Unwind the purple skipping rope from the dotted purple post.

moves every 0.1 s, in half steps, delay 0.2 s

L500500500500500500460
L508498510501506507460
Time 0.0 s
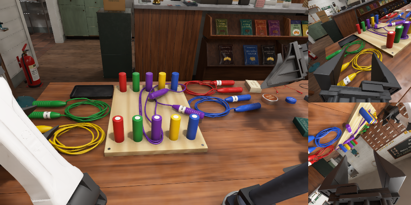C533 R583566380408539511467442426075 L436577350546519587580535451075

L523496528500518520466
L539494544500530535500
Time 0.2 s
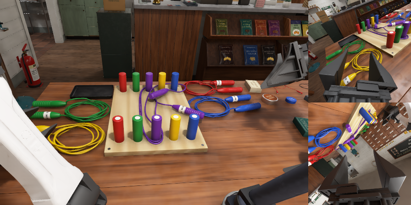C533 R583566380408539511467442426075 L437577350546519587579535450051

L551490553501540547500
L557490554500544553500
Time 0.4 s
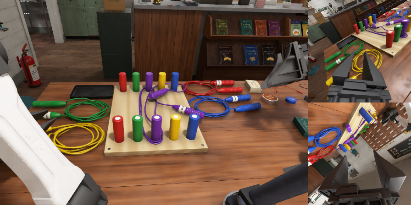C533 R583566380408539511467442426075 L440577353551522583573540445028

L560494553500546555500
L561496549501546555500
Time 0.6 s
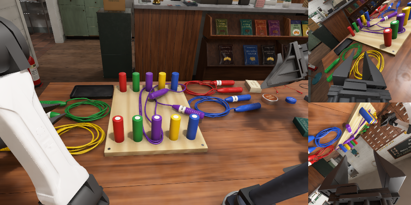C533 R583566380408539511467442426075 L445576358558530576558551436028

L560498547502546554500
L560498542501546555500
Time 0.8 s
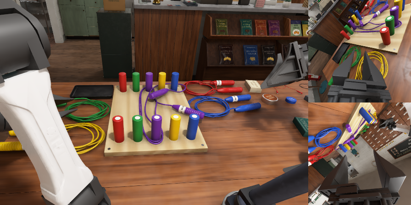C533 R583566380408539511467442426075 L451576363562541566537560429028

L560500538501546555500
L561502534501546555500
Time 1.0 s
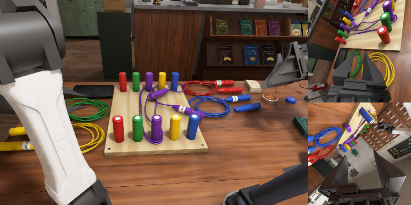C533 R583566380408539511467442426075 L457576367564552557514565425028

L563502530501546555500
L565502527501546555500
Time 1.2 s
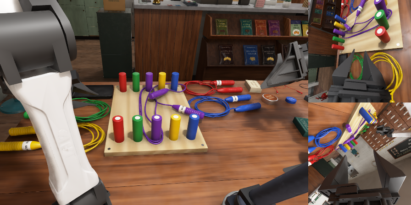C533 R583566380408539511467442426075 L463577370562563547490565425028

L561500525502544554500
L563502522502544554500
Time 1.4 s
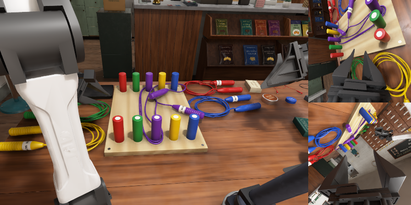C533 R583566380408539511467442426075 L470578373557574537467562429028

L565504516504546554500
L568508511504548554500
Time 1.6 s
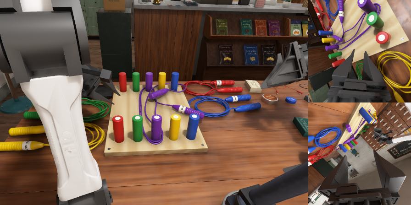C533 R583566380408539511467442426075 L476579375548583529446554435028

L566510505502548554500
L564516500500548555500
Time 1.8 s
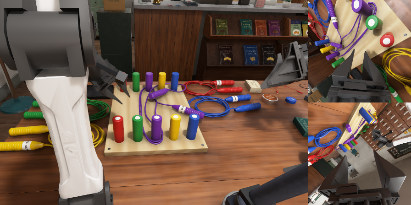C533 R583566380408539511467442426075 L482580376537590523428543446028

L563524496498548554500
L557534490498542548500
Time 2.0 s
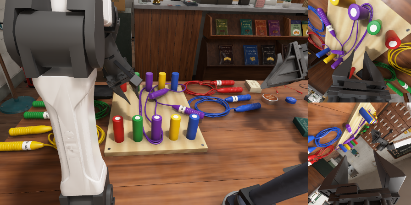C533 R583566380408539511467442426075 L489581376523595520414530459028

L544538489499532537500
L528544491500522524500
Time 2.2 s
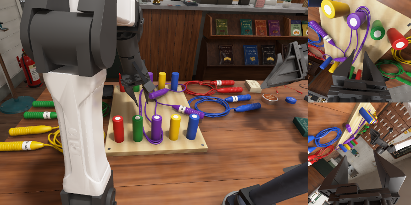C533 R583566380408539511467442426075 L495583376509598518405514473028

L516556494
L506550496
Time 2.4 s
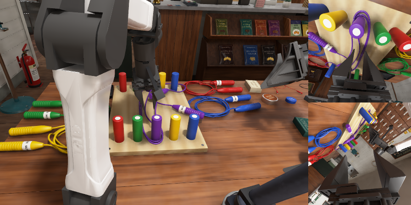C533 R583566380408539511467442426075 L499586375500598518402503482028

L502532496
hold
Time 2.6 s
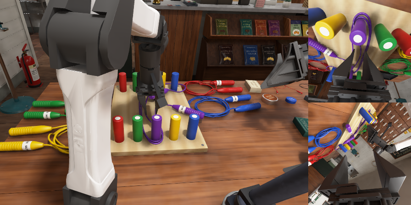C533 R583566380408539511467442426075 L500591375498598518401501484028

hold
L498510499
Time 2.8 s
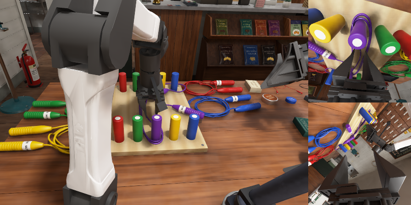C533 R583566380408539511467442426075 L500593375498598518401501484028

L501522503
L504536506
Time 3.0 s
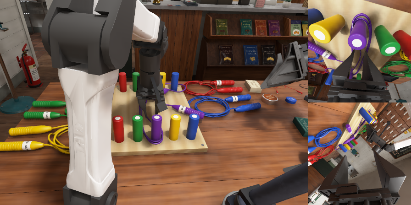C533 R583566380408539511467442426075 L500593375498598518401501484028

L503548503
L500550500
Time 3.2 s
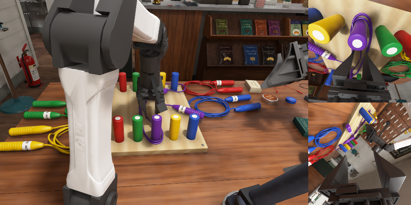C533 R583566380408539511467442426075 L500594375498598518401501484028

L499544497
L500536500
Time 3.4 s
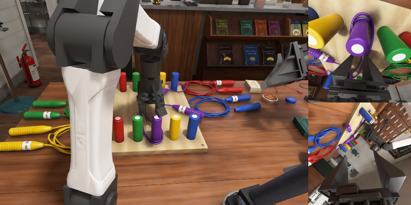C533 R583566380408539511467442426075 L500599376498598518401501484028

hold
L499514497
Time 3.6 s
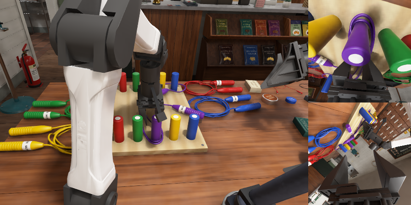C533 R583566380408539511467442426075 L500602376498598518401501484028

hold
hold
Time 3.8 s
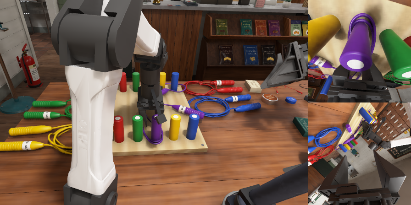C533 R583566380408539511467442426075 L501603376498598518401501484028

L499508497497502503472
hold
L499508497
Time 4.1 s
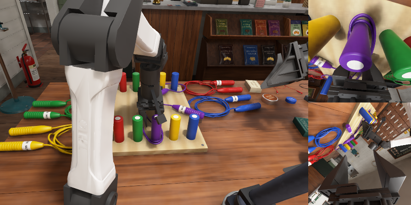C533 R583566380408539511467442426075 L501603376498598518401501484028

L503508499500500500500
hold
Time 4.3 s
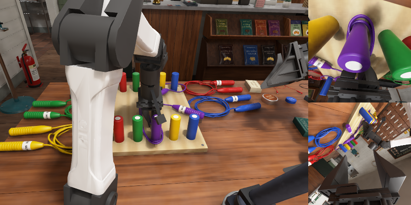C533 R583566380408539511467442426075 L500603375497598517401500485003

hold
L506488496502500501500
L510466493506500501500
L516440489513500501500
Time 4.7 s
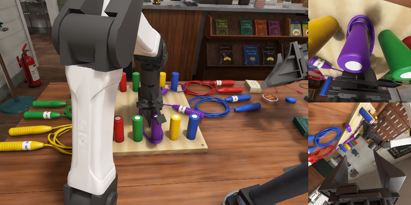C533 R583566380408539511467442426075 L500603375497598517401500485003

L519420491517502501500
L519420491523506502500
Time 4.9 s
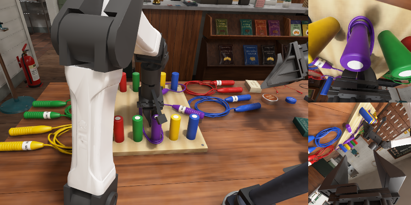C533 R583566380408539511467442426075 L501602375497598518401500485003

L514430489530508502500
L510440483533510504500
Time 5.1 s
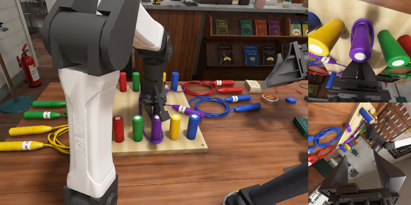C533 R583566380408539511467442426075 L502596374496597523401500485003

L510446478535512505500
L507454475535512505500
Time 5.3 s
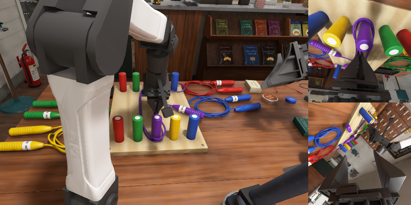C533 R583566380408539511467442426075 L504589374497594533401501488003

L502462472532512506500
L491464465526508505500
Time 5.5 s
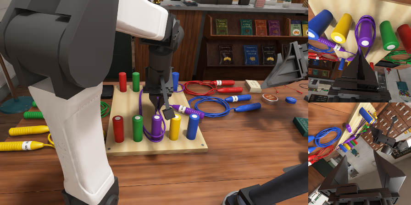C533 R583566380408539511467442426075 L505583372498590544400501492003

L484464462521506503500
L476472476519502502500
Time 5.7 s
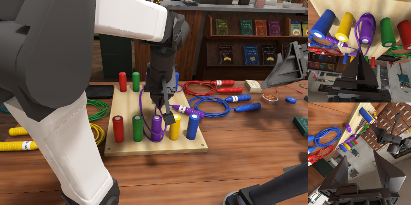C533 R583566380408539511467442426075 L506579370498584554400501496003

L473484501517502501500
L475496541516502503500
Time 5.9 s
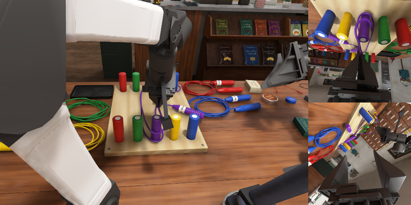C533 R583566380408539511467442426075 L504576366499580560400501497003

L476502577517502501500
L485510601515508500500
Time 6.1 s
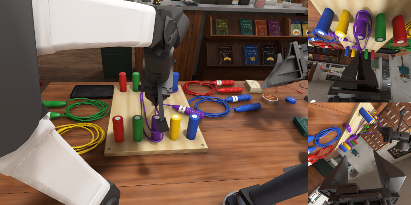C533 R583566380408539511467442426075 L502574366499577564400501498003

L492516602508516501500
L488516586502522501500
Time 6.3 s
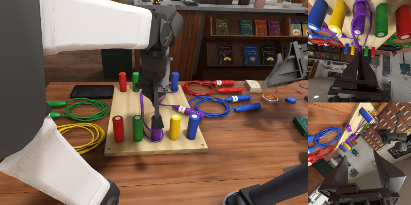C533 R583566380408539511467442426075 L500574372499573568400500499003

L475508570502522501500
L454502554502524501500
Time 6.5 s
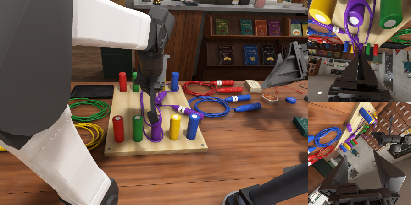C533 R583566380408539511467442426075 L499576382502571570400500503003

L436504535500530500500
L413510518496536500500
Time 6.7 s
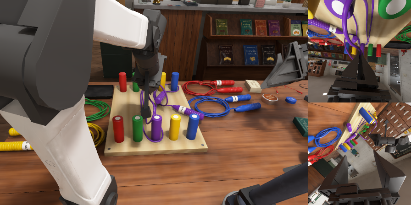C533 R583566380408539511467442426075 L497578388507572569401500511003

L400514508495538502500
L401520501492538503500
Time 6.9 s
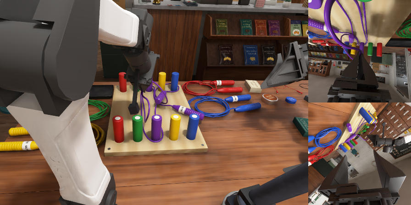C533 R583566380408539511467442426075 L492579391514573567402500520003

L407528498492538503500
L414546492492530503500
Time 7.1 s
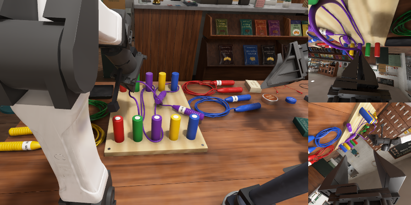C533 R583566380408539511467442426075 L482580391522575563406500533003

L421562484492522503500
L437570480491518505500
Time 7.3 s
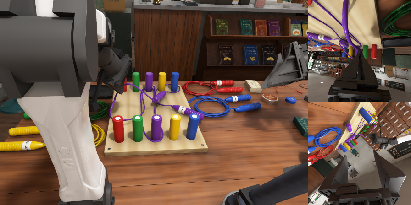C533 R583566380408539510467442426075 L473583391529577557411500545003

L451572478491516505500
L466564478490512502500
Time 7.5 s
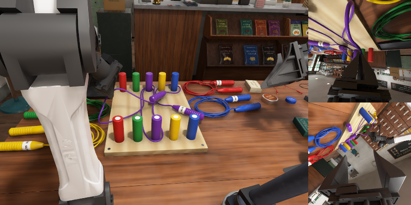C533 R583566380408539511467442426075 L465588390531578554414499552003

L475550482494508499500
L485530489
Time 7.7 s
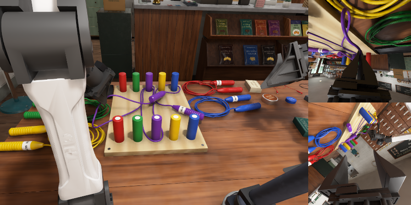C533 R583566380408539511467442426075 L460595389532580550417498556003

L494518495498502499500
L498510499
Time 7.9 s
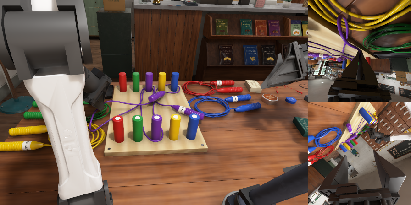C533 R583566380408539511467442426075 L457599387533582547419499559003

hold
hold
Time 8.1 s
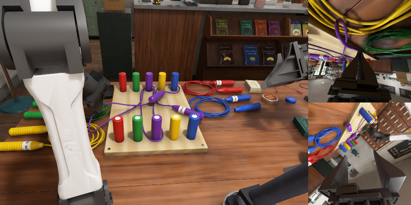C533 R583566380408539511467442426075 L457600387534582547419499559003

hold
hold
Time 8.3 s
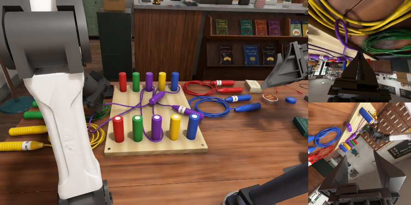C533 R583566380408539511467442426075 L457600386534582547419500559003

hold
hold
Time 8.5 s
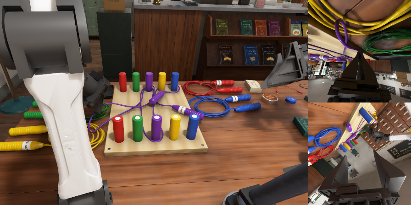C533 R583566380408539511467442426075 L457600386534582547419500559003

hold
hold
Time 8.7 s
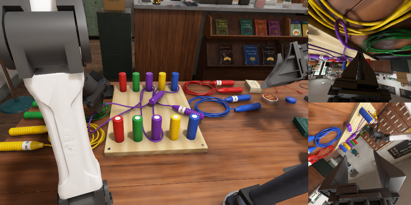C533 R583566380408539511467442426075 L457600386534582547419500559003

hold
hold
